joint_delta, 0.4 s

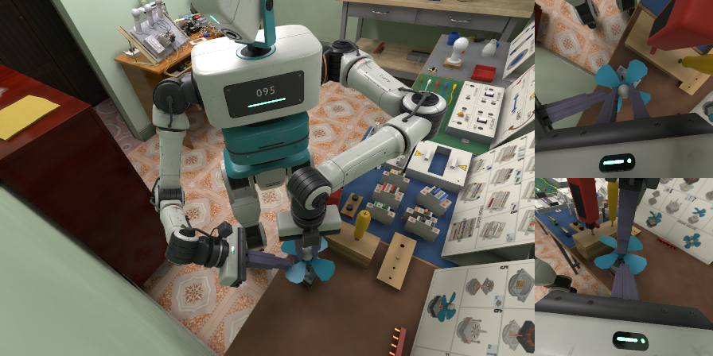R joints 22 21 -14 103 -105 86 -51, 471 -53 93, 13 82 -56, 99 -15 0, 0. L joints 92 12 -92 85 -88 88 -115, 468 7 117, 0 0 -100, 13 99 0, 26. Torso joints 370. Base. Camera 757 -95 759, -66 7 -75, 22 97 -10

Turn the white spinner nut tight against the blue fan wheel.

L496497505499493507027515 B500500500
